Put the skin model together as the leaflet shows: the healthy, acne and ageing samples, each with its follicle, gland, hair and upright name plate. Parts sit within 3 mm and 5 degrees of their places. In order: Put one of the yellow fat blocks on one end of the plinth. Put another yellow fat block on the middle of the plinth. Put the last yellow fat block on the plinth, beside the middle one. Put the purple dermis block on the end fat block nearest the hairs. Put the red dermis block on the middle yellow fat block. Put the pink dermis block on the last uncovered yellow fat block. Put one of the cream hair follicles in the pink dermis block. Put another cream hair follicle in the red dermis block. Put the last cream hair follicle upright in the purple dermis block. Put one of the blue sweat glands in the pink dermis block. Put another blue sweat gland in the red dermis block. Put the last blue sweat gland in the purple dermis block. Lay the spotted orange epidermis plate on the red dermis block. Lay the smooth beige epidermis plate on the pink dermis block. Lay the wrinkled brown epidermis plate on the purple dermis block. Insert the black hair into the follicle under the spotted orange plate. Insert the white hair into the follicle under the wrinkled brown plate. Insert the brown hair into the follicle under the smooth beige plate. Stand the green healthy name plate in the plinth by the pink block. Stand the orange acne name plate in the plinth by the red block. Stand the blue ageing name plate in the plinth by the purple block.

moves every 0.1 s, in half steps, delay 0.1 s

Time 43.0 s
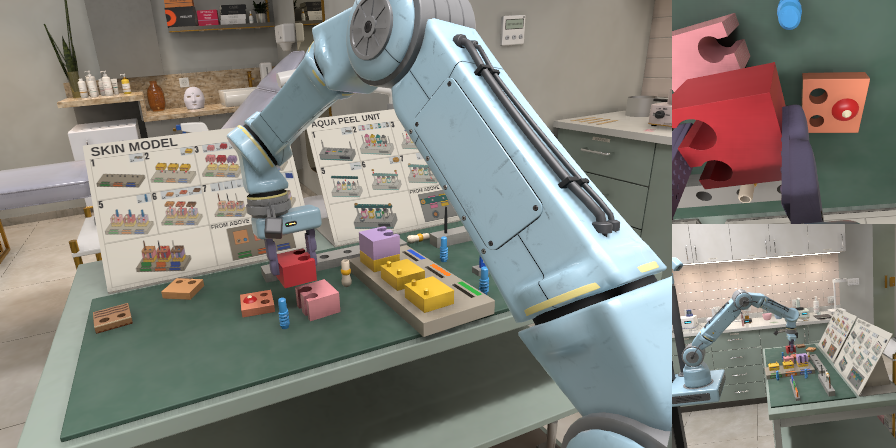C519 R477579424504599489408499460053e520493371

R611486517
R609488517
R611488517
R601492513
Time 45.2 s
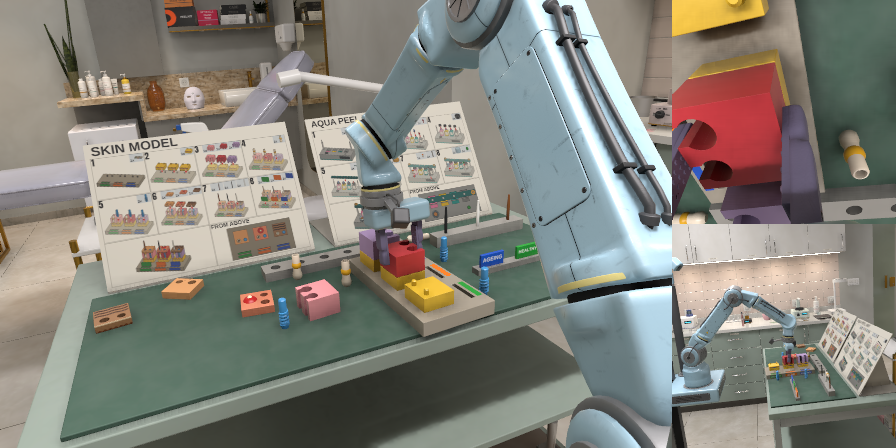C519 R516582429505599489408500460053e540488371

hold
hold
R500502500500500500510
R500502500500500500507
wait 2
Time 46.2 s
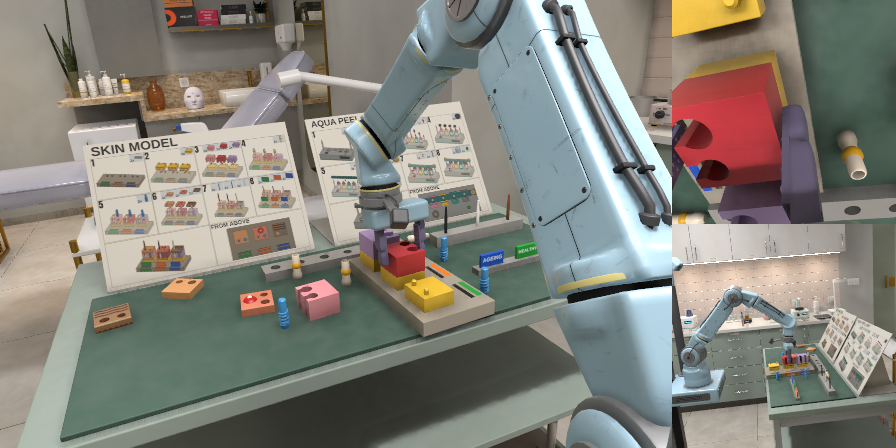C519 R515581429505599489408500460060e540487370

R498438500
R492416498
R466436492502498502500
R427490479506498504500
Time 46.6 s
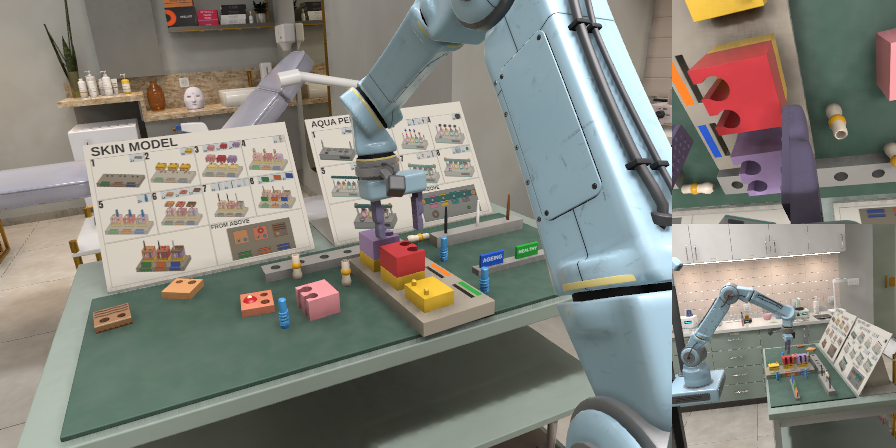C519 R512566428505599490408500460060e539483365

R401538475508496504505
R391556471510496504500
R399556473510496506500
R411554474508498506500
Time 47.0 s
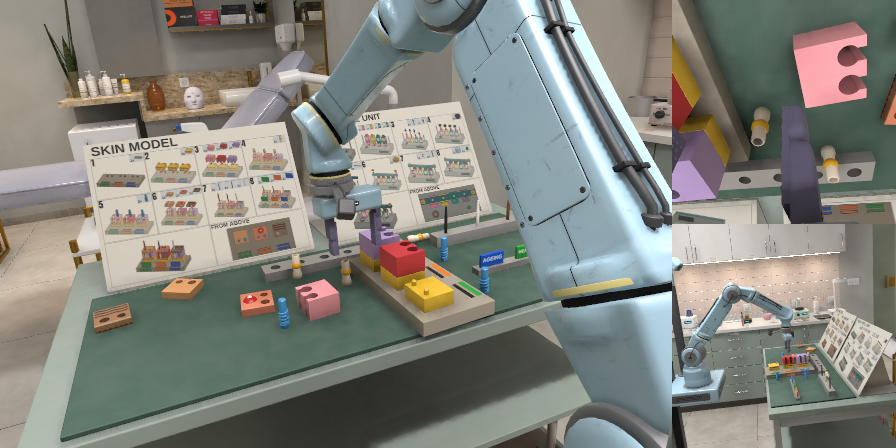C519 R490576423502600497410500457065e529485365

R429550479506498504500
R453542488
R478530495502500502500
R492514498
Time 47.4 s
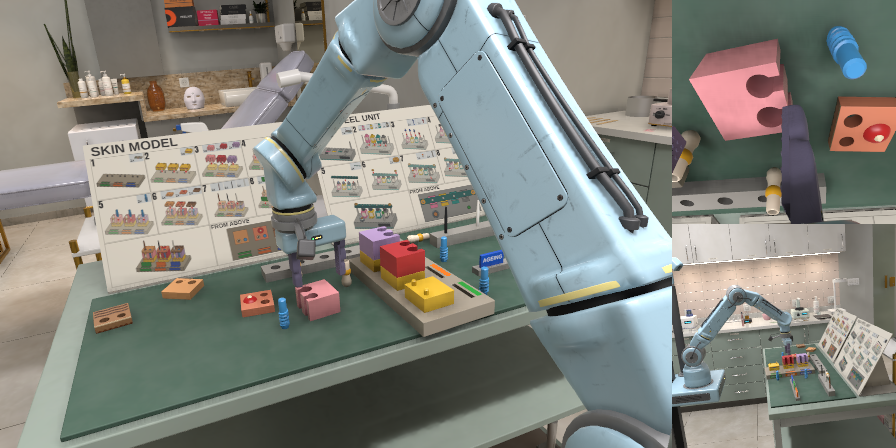C519 R479585420500600500410500457065e522488367

hold
hold
hold
R502512500
R502526500
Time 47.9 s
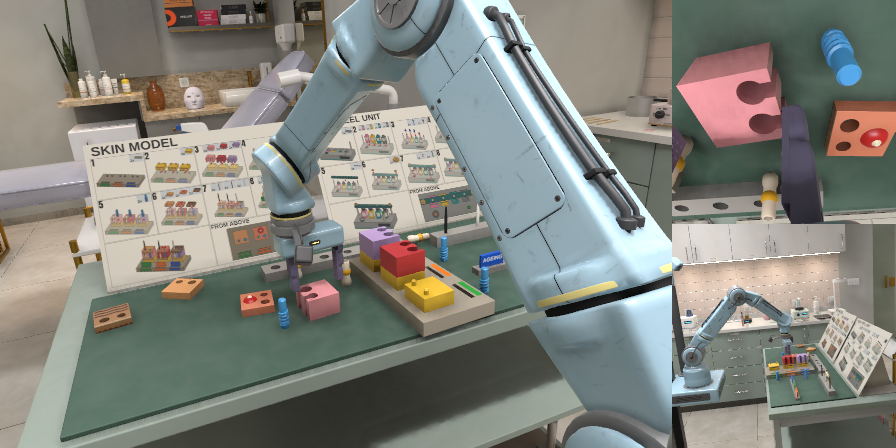C519 R479586420500600500410500457065e522489368

R500534502
R500532502502498500500
R502526502
R504518502
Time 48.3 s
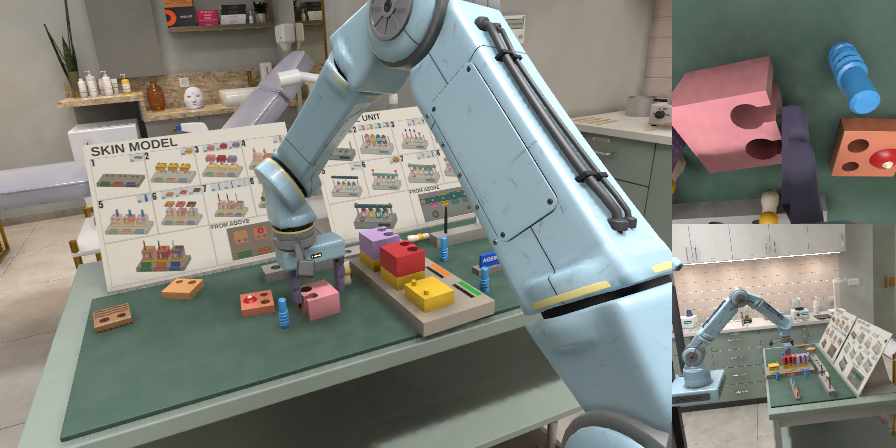C519 R479593420500600501410500456065e521492370

hold
R502502500
R500500500500500500480
R500500500
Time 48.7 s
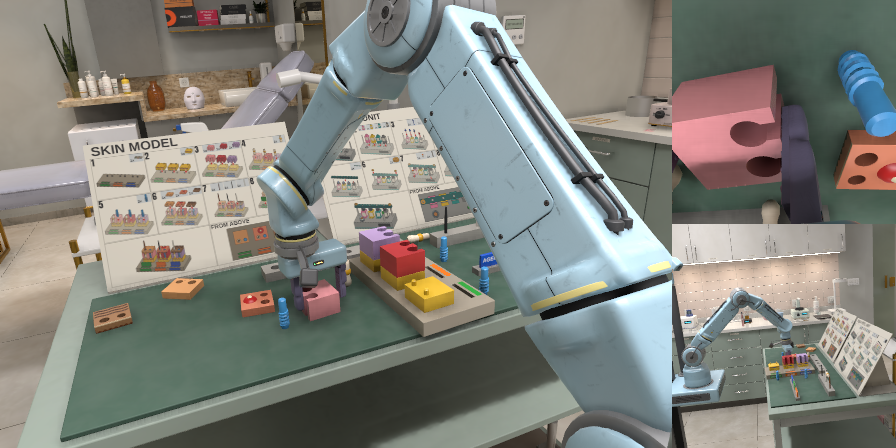C519 R480594420500600501410500456065e521492371

hold
hold
hold
hold
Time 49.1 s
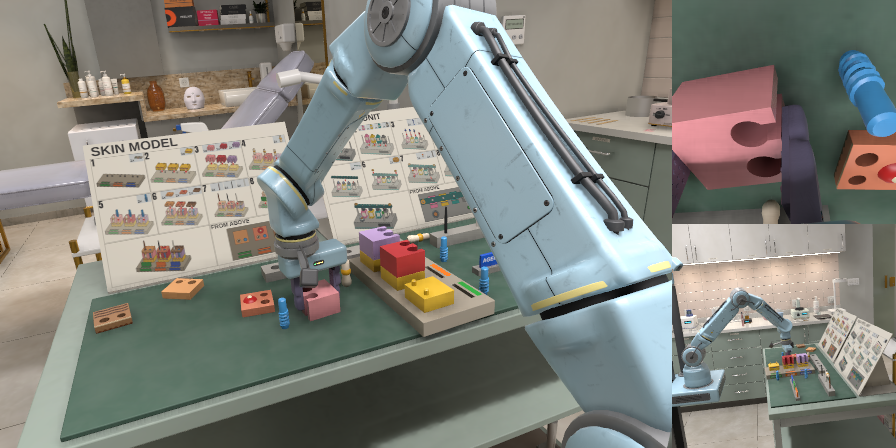C519 R480594420500600501410500456053e521492371

hold
hold
R502484498500516500500
R504468496500536500500
R514464489500558500500e505476474
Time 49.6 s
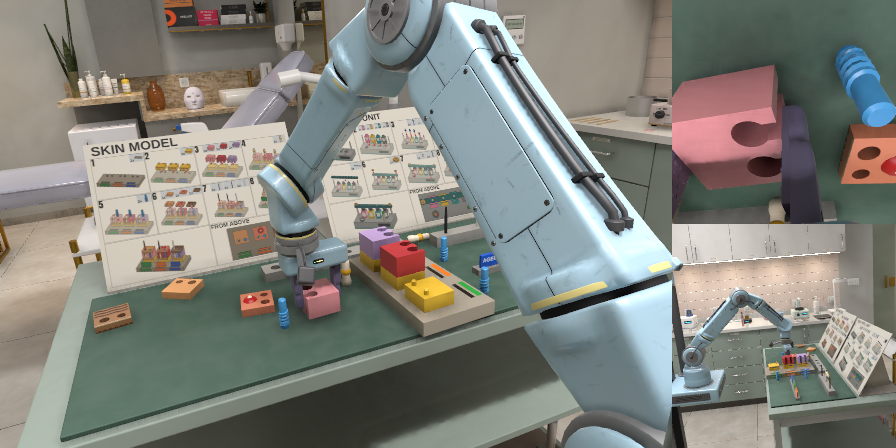C519 R480591420500600501405500468053e521490368

R525472485500576498500
R535478480500586500500
R535484478500586500500
R537488482500584500500
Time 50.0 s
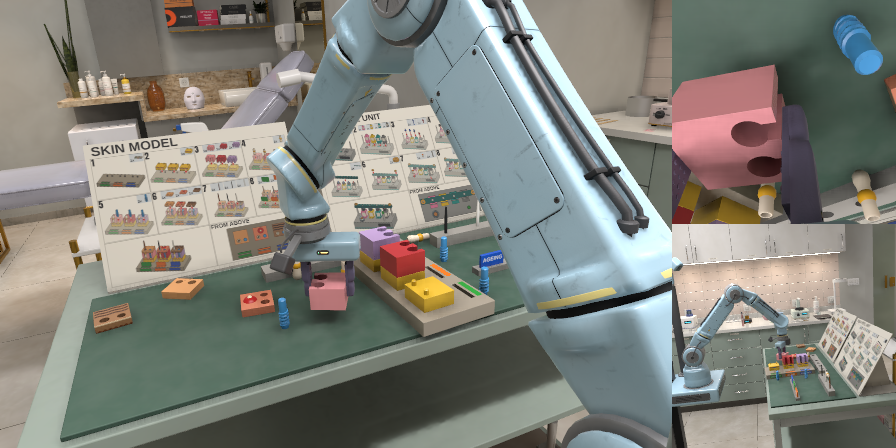C519 R487586416500600501404500528053e521484361

R537488484500586500500
R539488484500586500500
R539490484500586500500
R539492486500586500500
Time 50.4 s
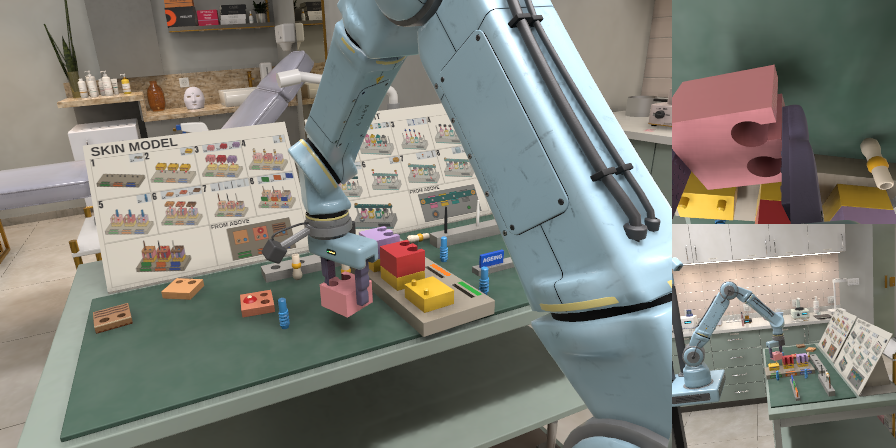C519 R495584412501600501441500580053e521480354

R538492490500586500500
R540492492500586500500
R540492492500584500500
R540490494500588500500
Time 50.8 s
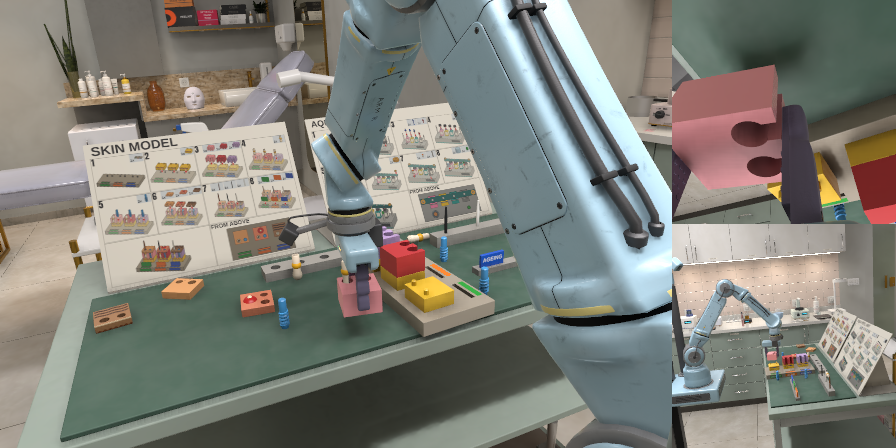C519 R503582410501600501502499600053e520477350

R538490496500586500500
R538492498500584500500
R540492500500586500500
R540492502500588500500e502496494
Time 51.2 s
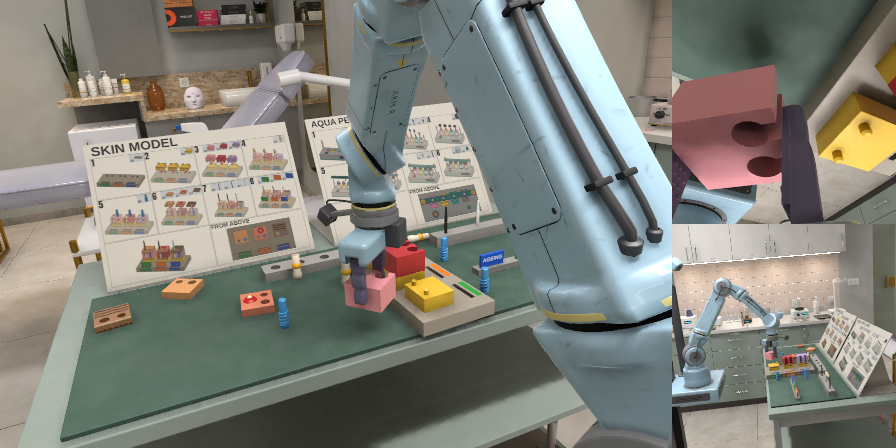C519 R512580410501600500563499578053e519476347

R540490504500582500500
R546488508500558500500
R555488511500534500500
R567490521500516500500
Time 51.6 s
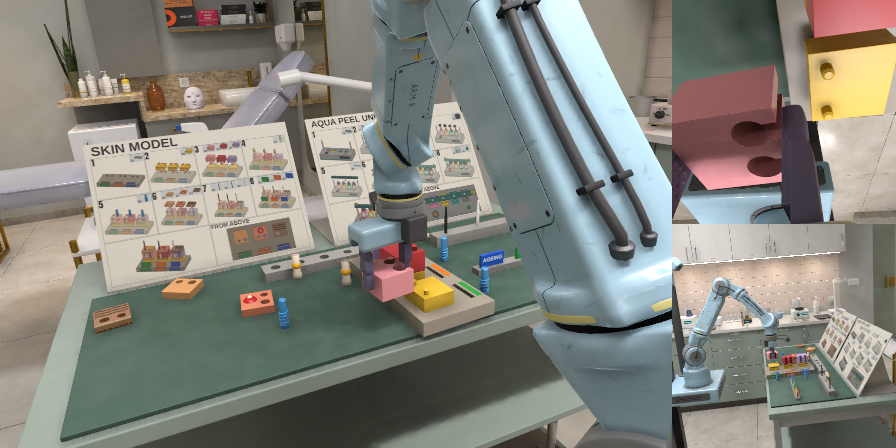C519 R522578411501600500590499543053e520476347

R575490528
R563500525
R543510518
R519510511
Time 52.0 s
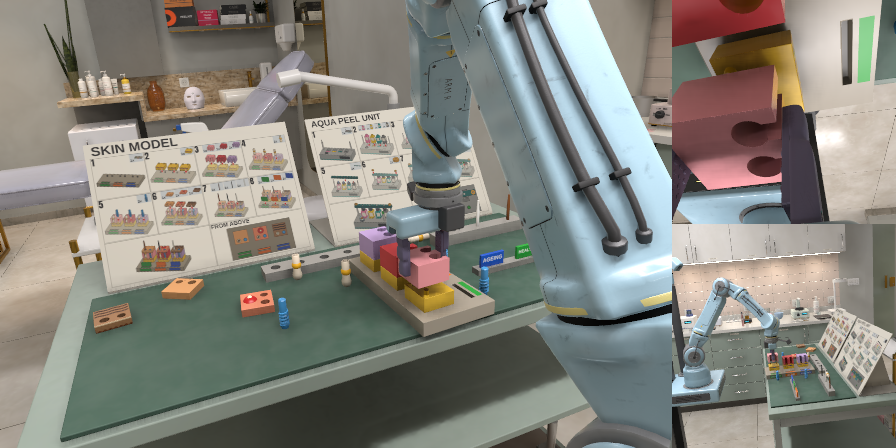C519 R535578416501600500592499540053e525477352

R506504504
hold
hold
hold
R498502498500500502500
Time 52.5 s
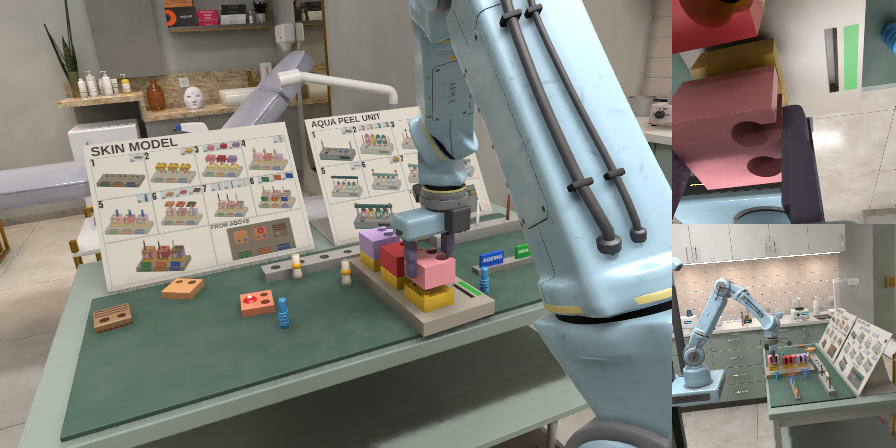C519 R536578417501600500591499540053e525477352

R498506498
R500508500
R500510500
R500510500
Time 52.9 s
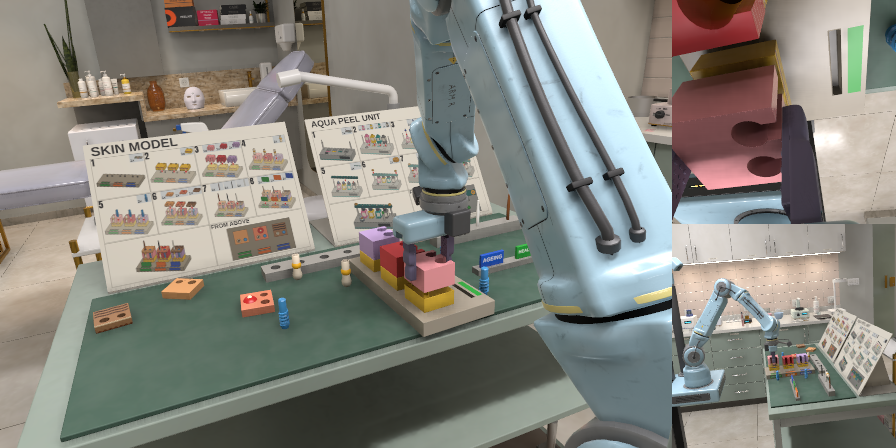C519 R536580416500600500591500540053e525478353

R500508500
R500508500
R500508500
R500506500
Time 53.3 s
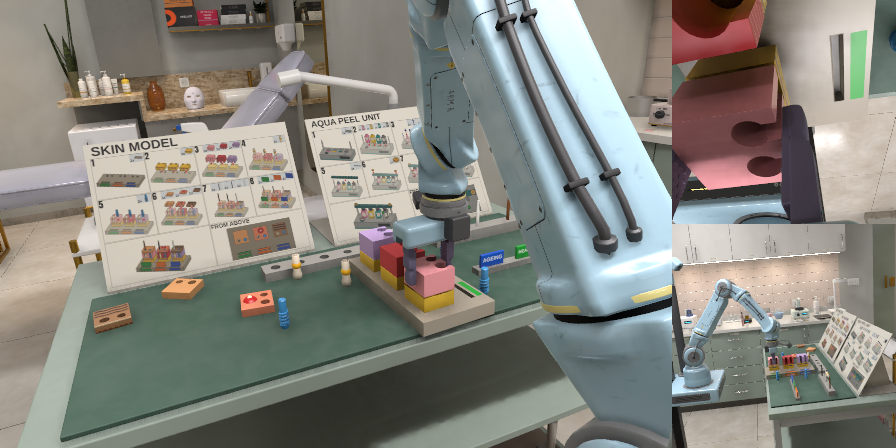C519 R536582416500600500591500540053e525479354

hold
hold
R500502500500500500510
R500502500500500500507
hold
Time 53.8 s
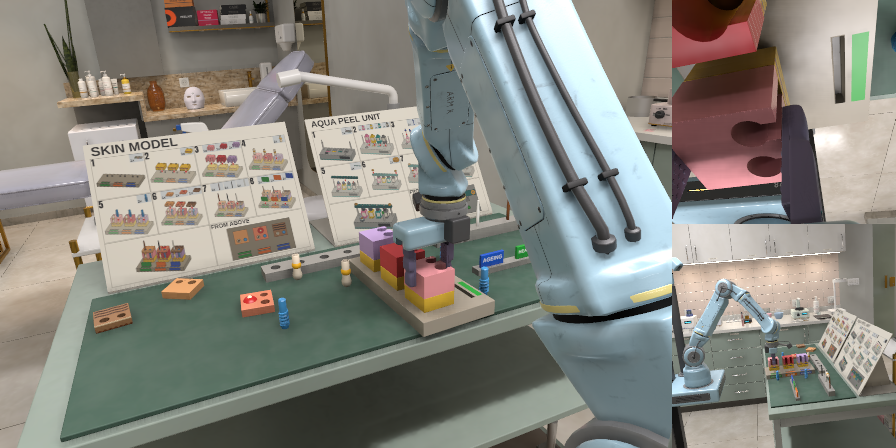C519 R536582416500600500591500540060e525479354

hold
R502498500
R502496500
R504486502
R502468502
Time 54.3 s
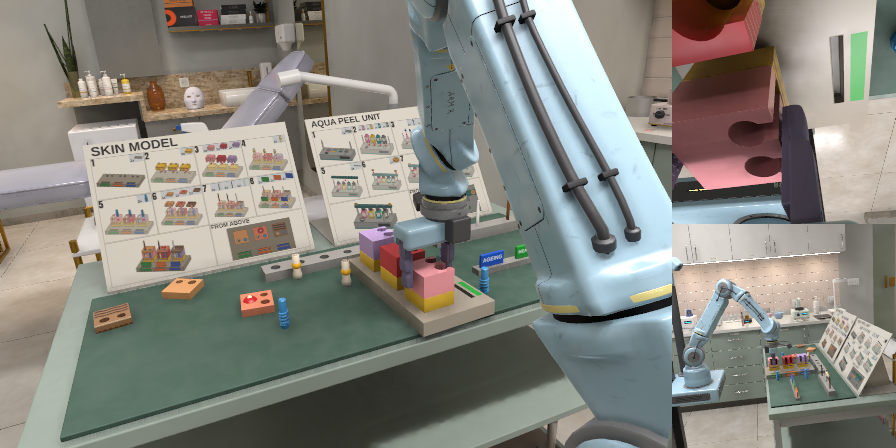C519 R536582416500600500591500540060e525478354

R498446502
R494426502
R477436517500496500500
R444468543500490500500
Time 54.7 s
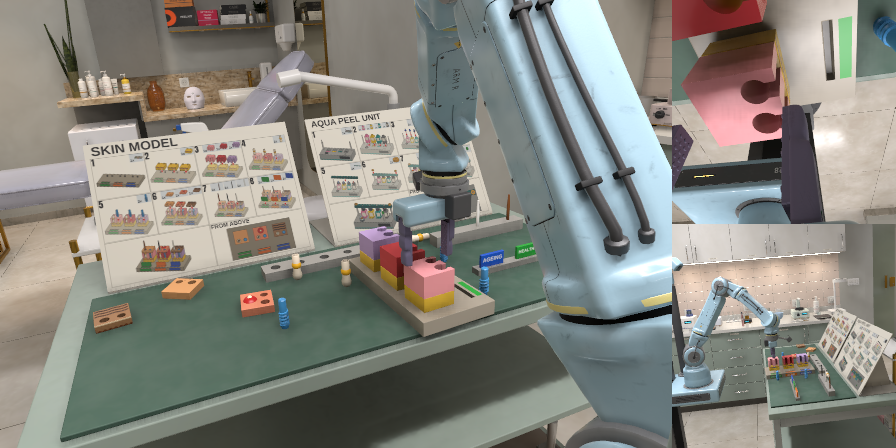C519 R535569417500600500591500541060e526475348

R417502562500488500500
R409518566500488500500
R413524564502488500465
R413528564502488500500
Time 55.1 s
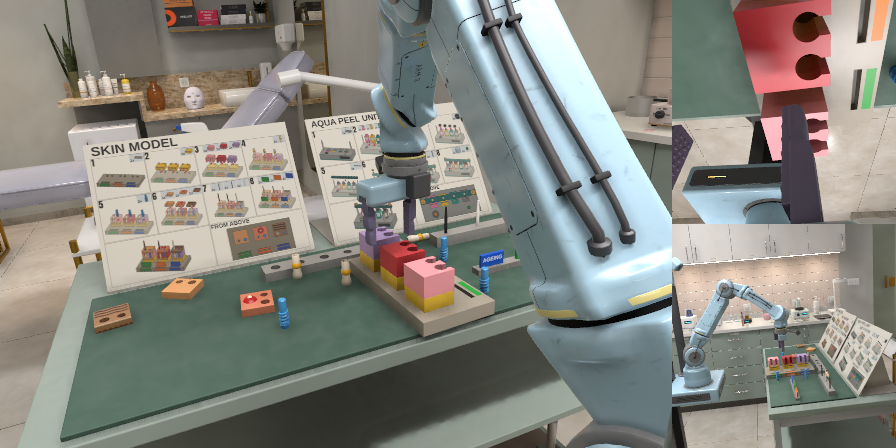C519 R519569430500600500587500548060e517483357

R421536560500488500500
R434542551500490500500
R452546536500492500500
R473542519502494500500
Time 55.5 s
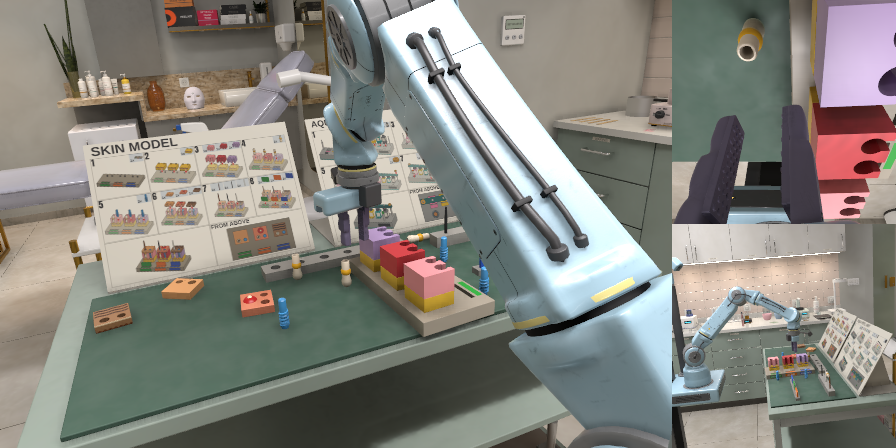C519 R503577442501600500583500555025e509494367

R488530509
R496514502
hold
hold
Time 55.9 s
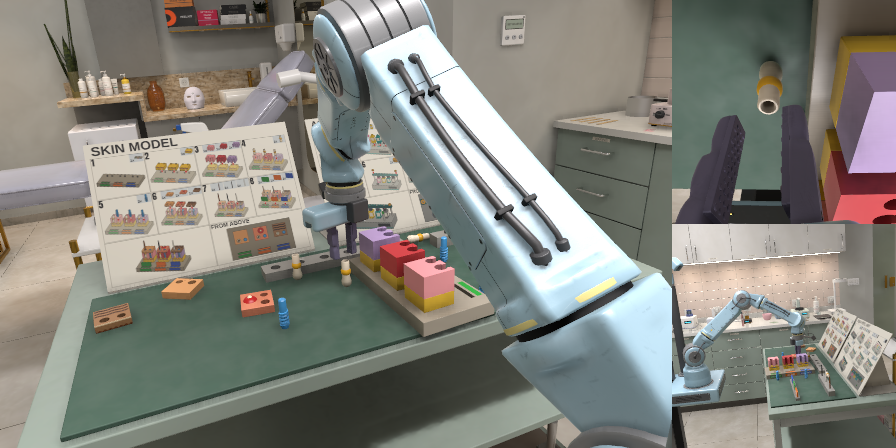C519 R500582443501600501582499557025e508497369

hold
R500514502498498502500
R500528502
R498530500
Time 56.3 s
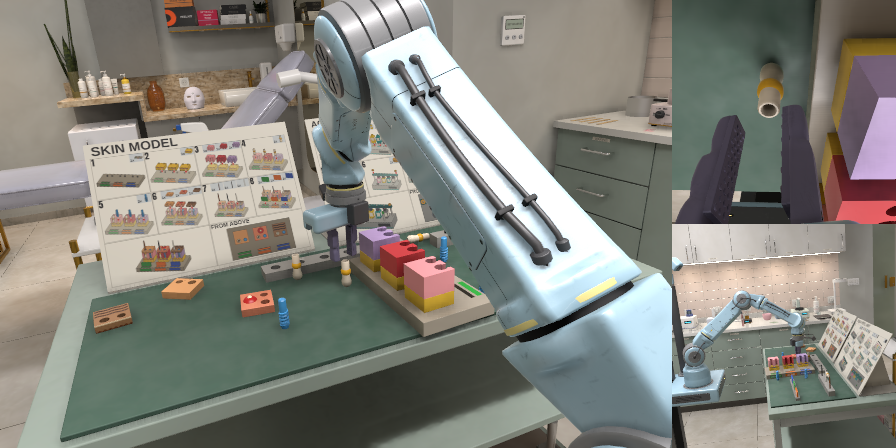C519 R500585444500600500582500558025e508498370

R496520496
hold
R500504500
hold
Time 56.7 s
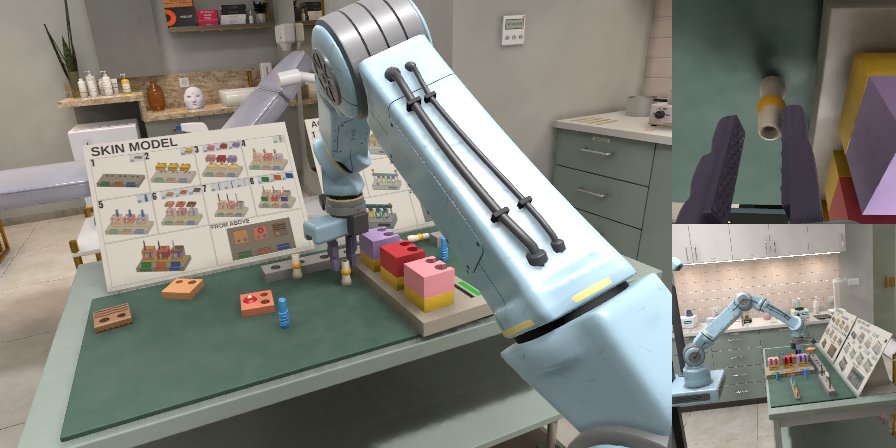C519 R500588443500600500582500558025e507499371

R500500500500500500482
hold
hold
hold
hold
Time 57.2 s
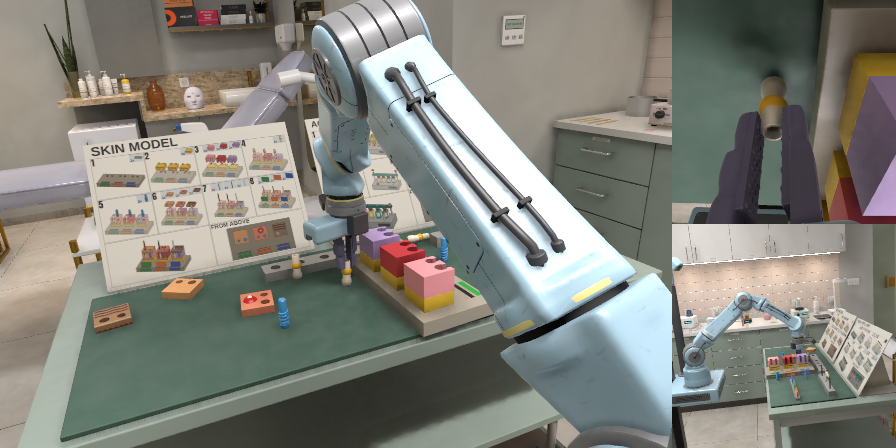C519 R500588443500600500582500558012e507499371

hold
hold
hold
R500480500e510490498
R502458498
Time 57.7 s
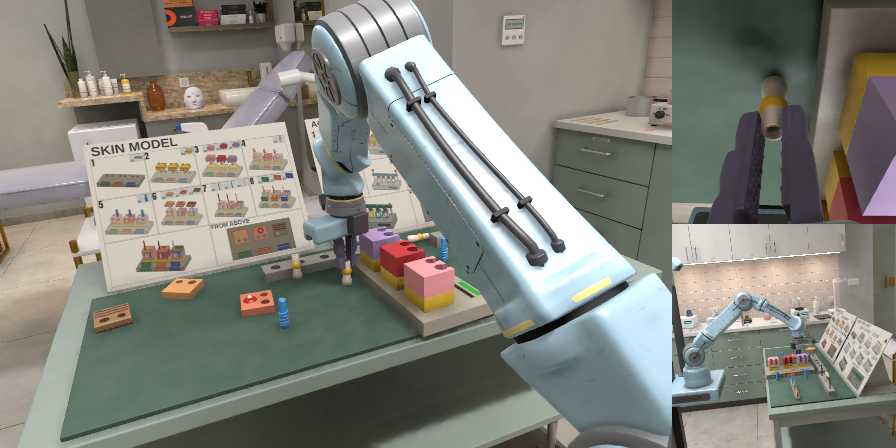C519 R500586443500600500582500558012e508498371

R510434494500498500500
R517426485
R537422470500498498500
R556432453500498498500
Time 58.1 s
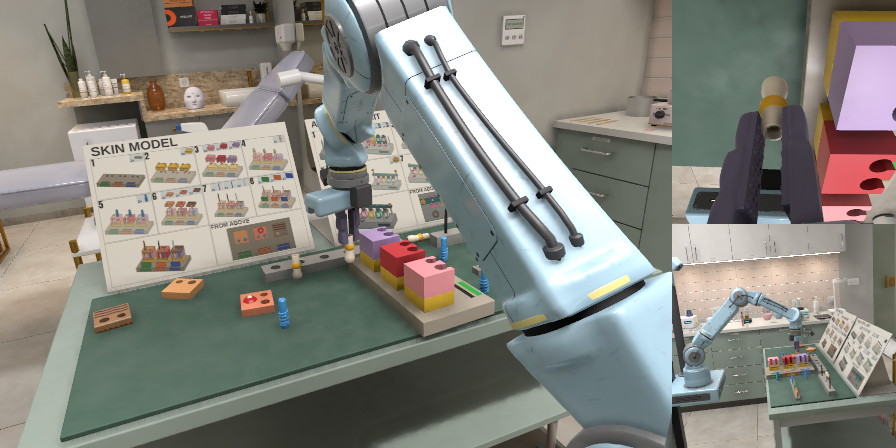C519 R504571440500600500581500559012e512490364

R569450441500496500500
R577470434
R581484432500498498500
R581490432500496498500
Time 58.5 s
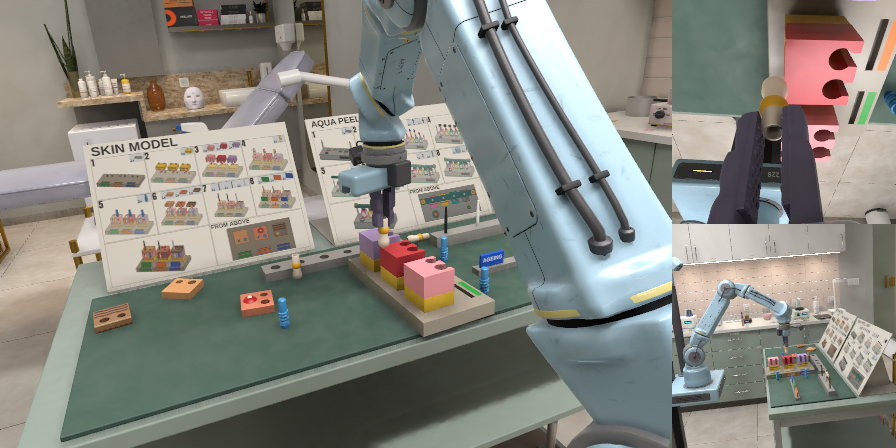C519 R520563426501600501580499561012e522478351

R575496436
R564502447500498498500
R544512464
R529516477
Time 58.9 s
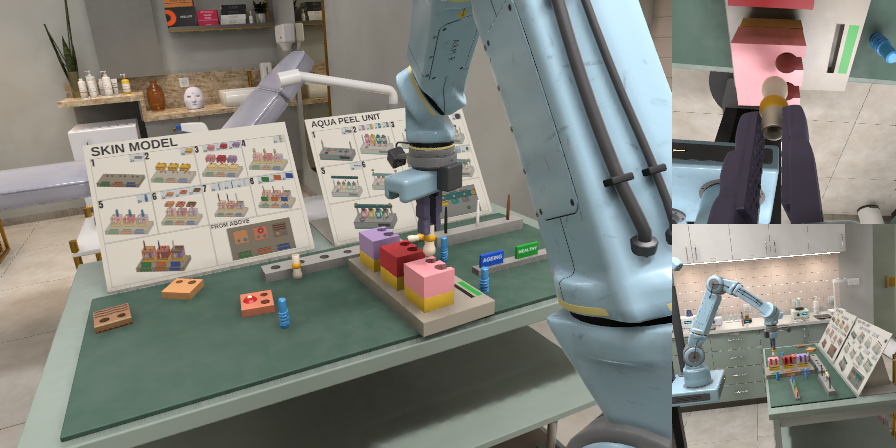C519 R534563415501600501578498562012e529472343

R514514489
hold
hold
hold
hold
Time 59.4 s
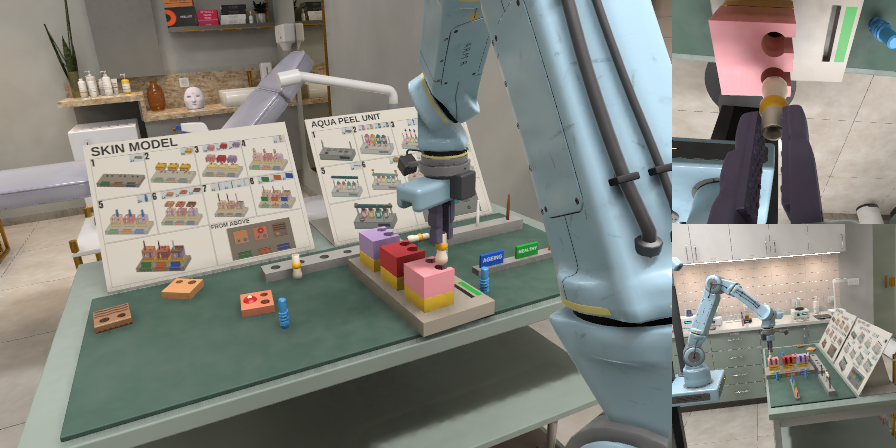C519 R535565413502600501578498562012e530472343

R498504500502500500500
R498508500
R498510500
R500512500
R500512500
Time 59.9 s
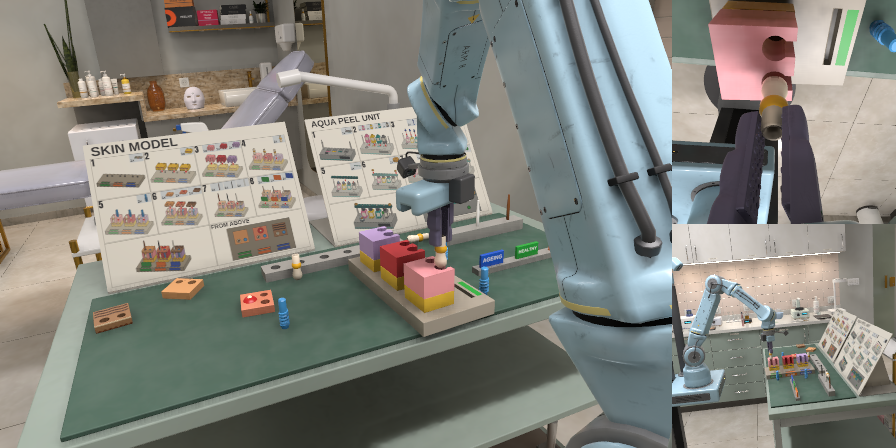C519 R535567413502600502578498562012e529472343

R500510500
R500510500
R500512500
R500512500
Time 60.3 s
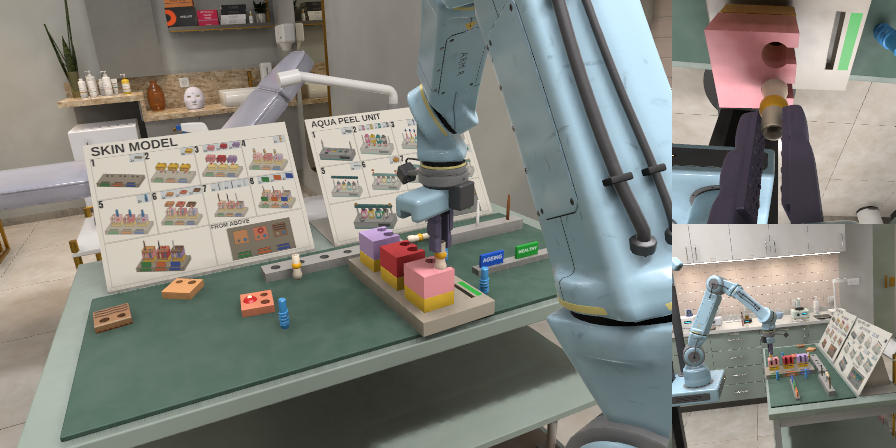C519 R535569413502600502578498562012e529473345

R500510500
R502510500
R500512500
R500512500
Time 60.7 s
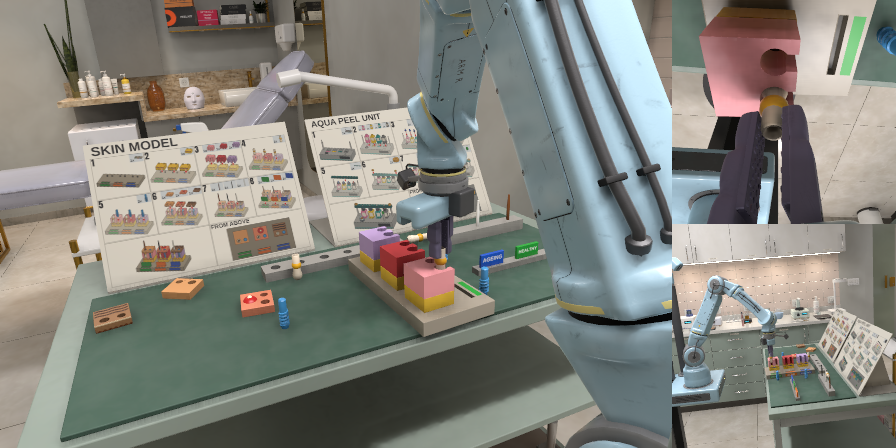C519 R535572413502600502578498562012e528473346

R500510500
R500510500
R500512500
R500512500
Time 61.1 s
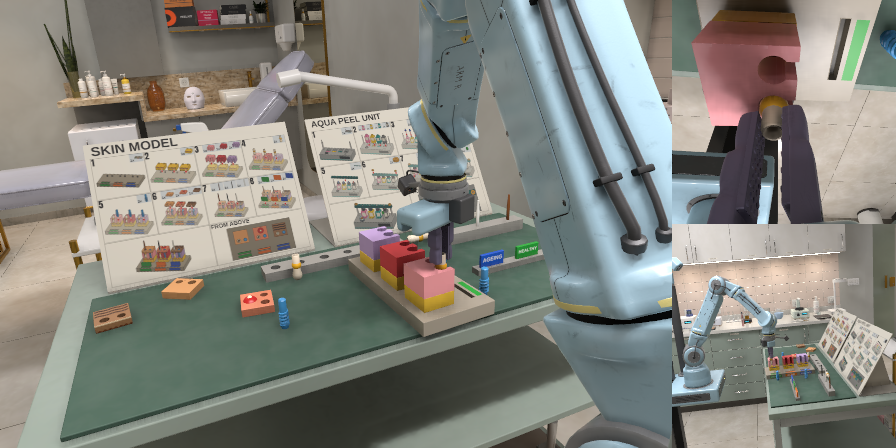C519 R535574413502600502578498562012e528474347

R500508500
hold
hold
R498502500500500500510
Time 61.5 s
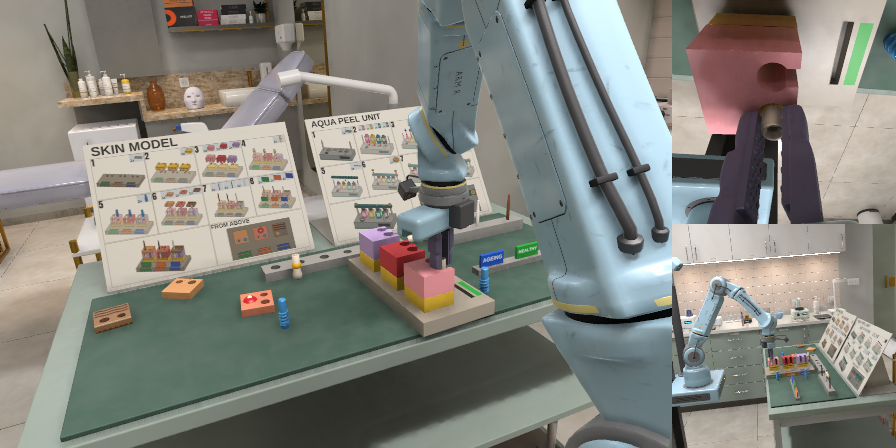C519 R535575413502600502578497562012e527474348

R498502500500500500508
hold
hold
R502498500
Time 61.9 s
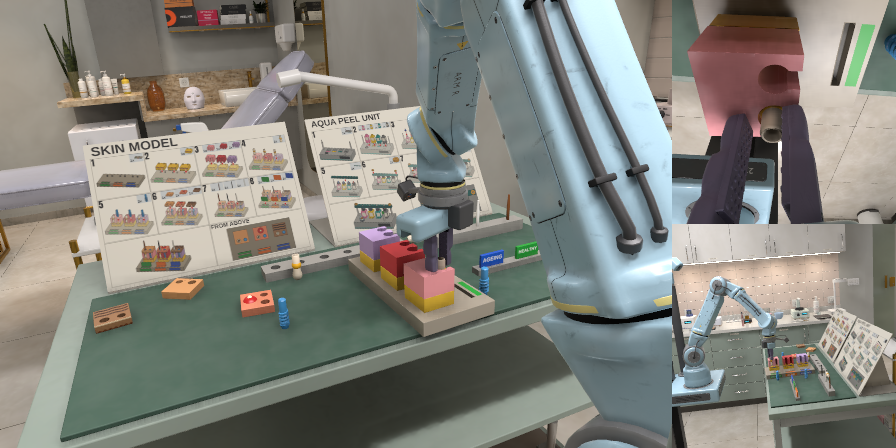C519 R535576413502600502578497562020e527474348

R504496502
R504484504
R502466502
R483462513500496500500
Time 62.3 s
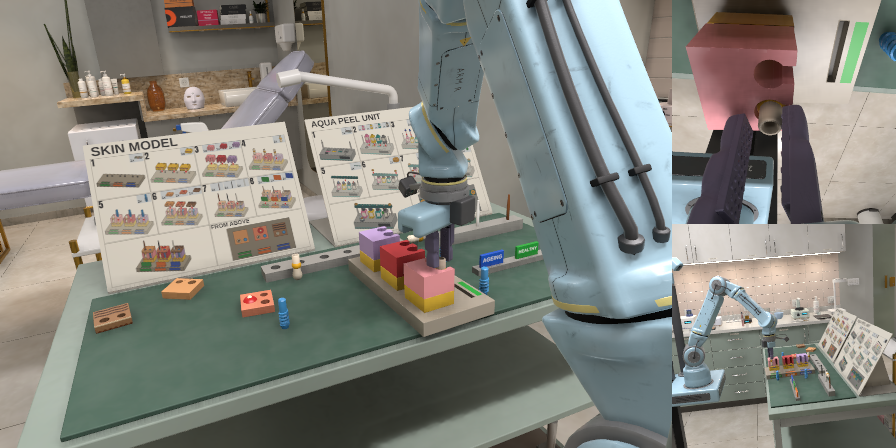C519 R536572414502600502578497562020e528473346

R451472532500494502500
R426490552500492500500
R413506560500492500500
R409518562500492500505
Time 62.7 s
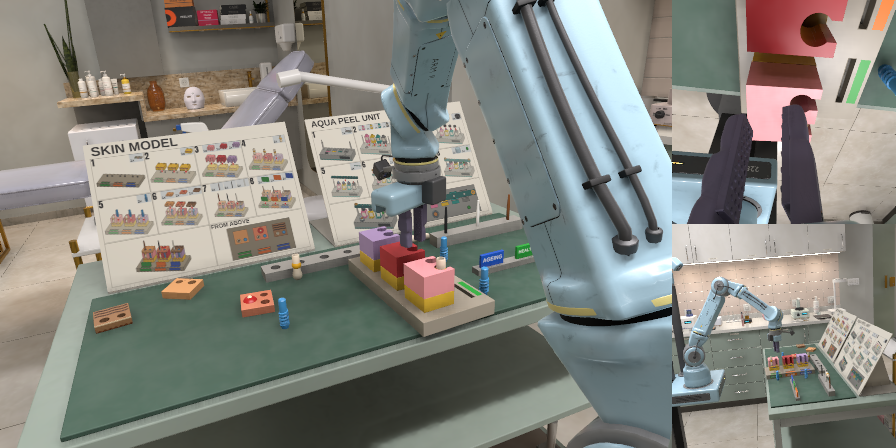C519 R521569423501600502575498566020e522477351

R409520564500492500500
R407520564500490502500
R407520564500490502500e462556554
R409520562500492500500
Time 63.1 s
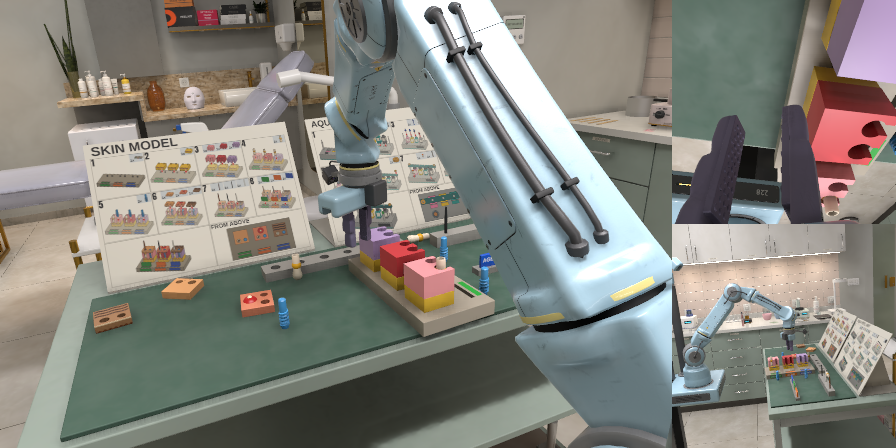C519 R502573437501600501570499571025e512489362

R407520564500492500500
R411520560500490500500
R423522556500492502500
R438526543500494502500
